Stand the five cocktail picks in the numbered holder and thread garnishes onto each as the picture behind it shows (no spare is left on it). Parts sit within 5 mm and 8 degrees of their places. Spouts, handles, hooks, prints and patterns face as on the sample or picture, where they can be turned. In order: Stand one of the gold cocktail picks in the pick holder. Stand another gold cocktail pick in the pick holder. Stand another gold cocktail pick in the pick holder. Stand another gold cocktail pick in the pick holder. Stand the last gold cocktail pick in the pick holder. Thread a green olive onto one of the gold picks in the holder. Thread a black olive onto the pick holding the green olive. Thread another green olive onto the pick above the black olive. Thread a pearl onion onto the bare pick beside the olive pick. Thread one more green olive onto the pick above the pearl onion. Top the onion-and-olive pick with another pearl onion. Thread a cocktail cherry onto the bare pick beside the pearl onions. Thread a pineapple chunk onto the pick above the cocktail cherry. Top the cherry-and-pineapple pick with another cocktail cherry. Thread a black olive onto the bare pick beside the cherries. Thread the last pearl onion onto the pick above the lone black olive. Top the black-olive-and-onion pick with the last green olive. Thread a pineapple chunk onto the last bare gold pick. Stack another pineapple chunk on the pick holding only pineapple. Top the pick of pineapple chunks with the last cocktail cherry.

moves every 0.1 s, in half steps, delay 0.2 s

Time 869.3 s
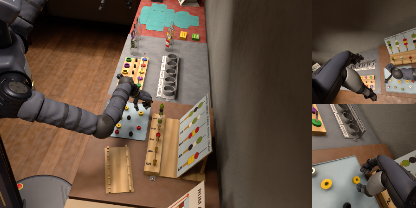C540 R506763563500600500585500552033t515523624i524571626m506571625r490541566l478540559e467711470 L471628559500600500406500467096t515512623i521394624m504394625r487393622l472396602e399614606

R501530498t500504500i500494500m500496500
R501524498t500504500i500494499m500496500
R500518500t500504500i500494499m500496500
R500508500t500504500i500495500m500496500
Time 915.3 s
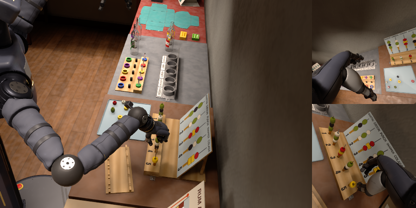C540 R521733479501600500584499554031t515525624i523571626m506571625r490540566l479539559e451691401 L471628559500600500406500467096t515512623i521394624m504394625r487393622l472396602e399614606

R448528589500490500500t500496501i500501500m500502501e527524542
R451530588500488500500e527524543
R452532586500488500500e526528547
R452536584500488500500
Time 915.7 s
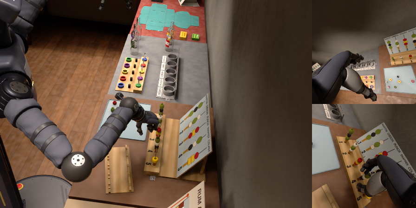C540 R510738497500600500580500560033t515523624i523571625m506571626r490540566l478539560e456695408 L471628559500600500406500467096t515512623i521394624m504394625r487393622l472396602e399614606

R452538584500490500500
R454538584500490500500
R454538584500488500500
R452538584500488500500
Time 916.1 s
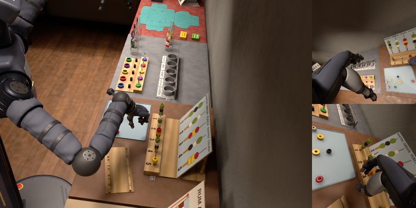C540 R500746515500600500575500567033t515523624i523571625m506571626r490540566l478539560e461702419 L471628559500600500406500467096t515512623i521394624m504394625r487393622l472396602e399614606

R452538584500490500500
R452538584500490500500e509530569
R454536584502490499500e506528571
R457534581502490499500
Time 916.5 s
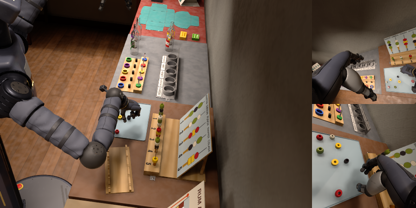C540 R491753531500600499570501572033t515523624i523571625m506571626r490540566l478539560e464710433 L471628559500600500406500467096t515512623i521394624m504394625r487393622l472396602e399614606

R460534572500490500500
R469524555500492500500
R479516535
hold
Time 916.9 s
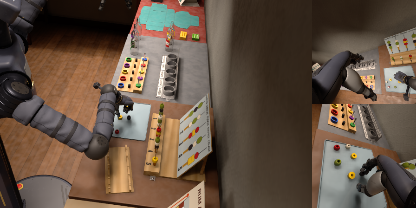C540 R481761549500600499563500577033t515523624i523571625m506571626r490540566l478539560e465716448 L471628559500600500406500467096t515512623i521394624m504394625r487393622l472396602e399614606

R497502503
hold
R500500500500498500500
hold
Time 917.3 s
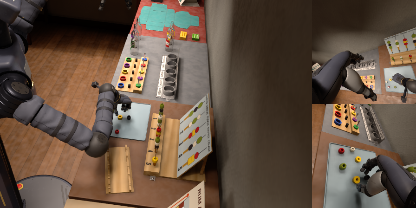C540 R479762553500600500563500578033t515523624i523571625m506571626r490540566l478539560e464718453 L471628559500600500406500467096t515512623i521394624m504394625r487393622l472396602e399614606

hold
R501514498
R501528498t500505500i500496500m500495500
R501536498t500506500m500494500
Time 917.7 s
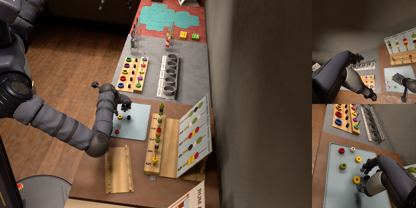C540 R479763553500600500562500579033t515523624i523571625m506571626r490540566l478539560e464718452 L471628559500600500406500467096t515512623i521394624m504394625r487393622l472396602e399614606

R500530500i500495500m500494500
R500524500t500505500i500495500m500494500
R500516500t500504500i500495500m500494500
R499508502t500504500i500495500m500494500
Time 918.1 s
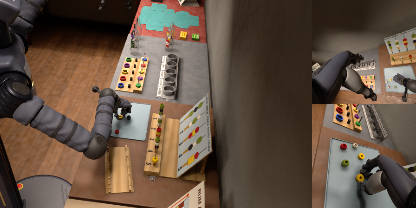C540 R479770552500600500562500578022t515528624i523566625m506565626r490540566l478539560e462720452 L471628559500600500406500467096t515512623i521394624m504394625r487393622l472396602e399614606

Rt500503499i500498500m500498499
R498504499t501512496i499496498m500495497r500500498l501500498
Rt502520493i499492497m499492496r500500497l501500497
Rt502522493i498491497m499491496
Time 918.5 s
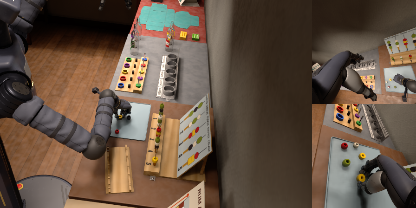C540 R479771553500600500562500579018t515529625i524563626m506562626r490540566l478539560e462721452 L471628559500600500406500467096t515512623i521394624m504394625r487393622l472396602e399614606

Ri498490497m499490496r500500497l501500497
R501498498500502500500r500500497
R501478498500504500500t502519494i499489497l500500498e509486498
R504452495500504500500r500500497l500500498
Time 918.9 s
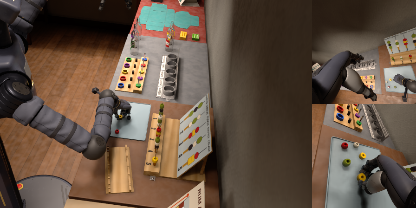C540 R479771553500600500562500578015t515532624i523564625m505561625r490540563l479539556e462721452 L471628559500600500406500467096t515512623i521394624m504394625r487393622l472396602e399614606

R513428479500508500500
R523420457500510500500t502519493r500500497l500501498
R536430434500512500500
R545448418500510500500
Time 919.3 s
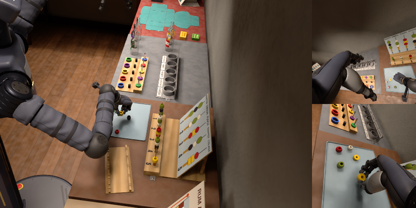C540 R481760549500600500566500575015t515532624i524563625m505561625r491540559l479539554e464717451 L471628560500600500406500467096t515512623i521394624m504394625r487393622l472396602e399614606

R550460409499510502500r499501498l500501498
R551462407499510502500e494460421
R550462408500510500500e491458424
R550460410500510500500r500502499l500501499
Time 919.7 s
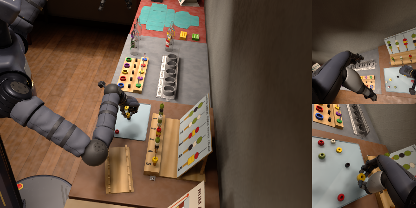C540 R491749532500600500571500570014t515532624i524563625m505561625r490541557l479541552e465710437 L471628559500600500406500467096t515512623i521394624m504394625r487393622l472396602e399614606

R548462410500510500500
R550462408498510499500
R553464407498510499500
R553464407500512500500
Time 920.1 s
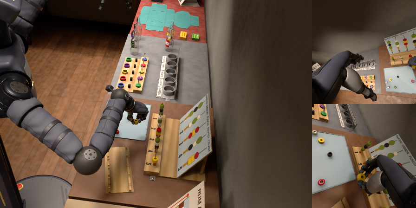C540 R500742515500600500576500565014t515532624i524563625m505561625r490542556l478542551e462702420 L471628559500600500406500467096t515512623i521394624m504394625r487393622l472396602e399614606

R551472407500512500500
R553482407500510500500i497488496
R553494407499510502500e473472458
R551500413500510500500
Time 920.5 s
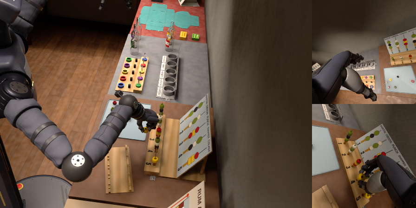C540 R512734493500600500581500558014t515532624i524563625m505561625r490542556l478542551e456695408 L471628559500600500406500467096t515512623i521394624m504394625r487393622l472396602e399614606

R542504429500508500500
R529506450500506500500
R514504473
R505500491
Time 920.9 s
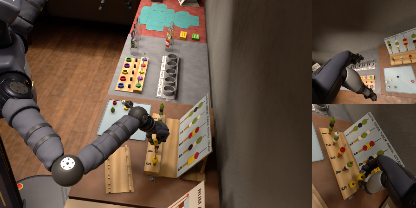C540 R522734476500600500585500553015t515532624i523563625m505561625r490542556l478542551e451691401 L471628559500600500406500467096t515512623i521394624m504394625r487393622l472396602e399614606

hold
hold
hold
hold
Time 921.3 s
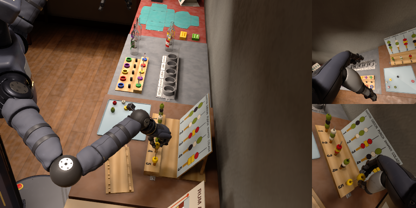C540 R523734474500600500585500552015t515532624i523563625m505561625r490542556l478542551e450690400 L471628559500600500406500467096t515512623i521394624m504394625r487393622l472396602e399614606

R498508499
R499516498t501518494
R499522498
R501524498
R500532500
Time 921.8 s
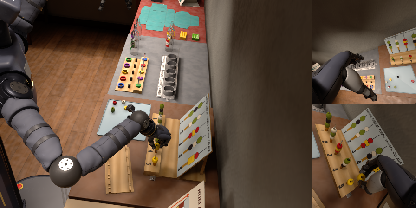C540 R523737473500600500585500552015t515532624i523563625m505561625r490542556l478542551e450691400 L471628559500600500406500467096t515512623i521394624m504394625r487393622l472396602e399614606

R498546499
R500554500
R501556498
R501554498m501492497
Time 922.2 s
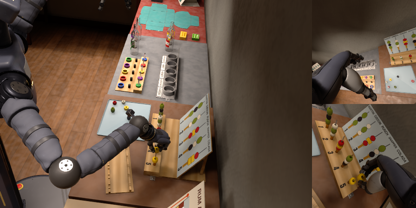C540 R523743473500600500585499552015t515532624i523563625m505560625r490542556l478542551e449693400 L471628559500600500406500467096t515512623i521394624m504394625r487393622l472396602e399614606

R498550499
R498540499
R500532500
hold
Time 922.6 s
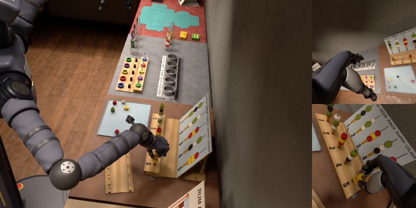C540 R523752473500600500585500552015t515532624i523563625m506561625r490542556l478542551e449696401 L471628559500600500406500467096t515512623i521394624m504394625r487393622l472396602e399614606

R499512498
hold
hold
R498510499t501514495i499491497m500494497
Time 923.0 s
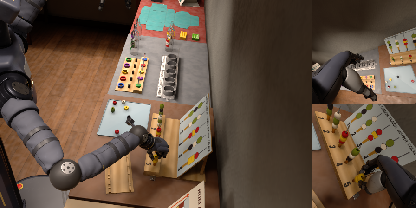C540 R523754473501600501585499552015t515532624i523563625m506561625r490542556l478542551e449697401 L471628559500600500406500467096t515512623i521394624m504394625r487393622l472396602e399614606

R499508498t500505499i500497499m500498499
R499506498t500499500i500501500m500501500
Rt500498500i499503500m500502500
Rt500497500i499504500m500504500
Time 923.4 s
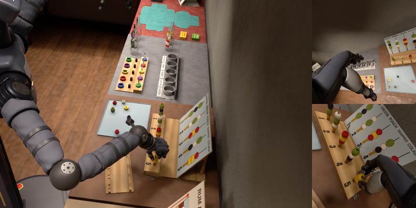C540 R523754473500600501585499552016t514531624i524563625m506561625r490542556l478542551e449697401 L471628559500600500406500467096t515512623i521394624m504394625r487393622l472396602e399614606

Rt500497500i500504500m500504500
Rt500492500i500508500m500510500r500500503l500498504
Rt501494500i501505500m500508500r500499504l500499503
Rr500498507l501498506
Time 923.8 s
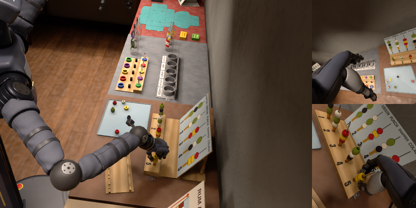C540 R523755473500600500585500552023t514528624i523567625m506565625r490542556l478542551e449697401 L471628559500600500406500467096t515512623i521394624m504394625r487393622l472396602e399614606

R500482500m500501500r500499504
R500460500r500500504l500500503
R500432500r500500502l500500502
R499414502t500502500i500498500m500498500r500499503l500499503e507468496
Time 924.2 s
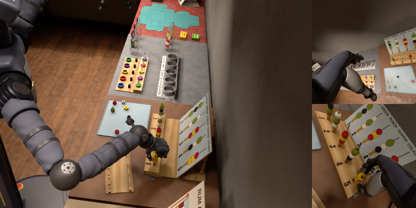C540 R523752473500600500585500552035t515522624i524572625m506572625r490541562l479539557e449697401 L471628559500600500406500467096t515512623i521394624m504394625r487393622l472396602e399614606

R487418517t500504500l501499502
R469438535t500501500i500499500m500499500
R452474557t500505499i499498499m500498499
R442506568t500499500i500499500m500499500
